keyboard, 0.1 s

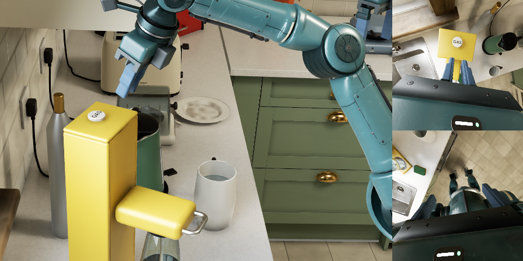R 397 489 1261, 0 100 0, 67 0 75, 110. L -87 510 1022, -35 93 15, 44 2 90, 17. Camera 1924, 3 50 87, 100 -6 0

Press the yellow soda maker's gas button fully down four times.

L> a12 f6 w3 i1 q1 j2 x17
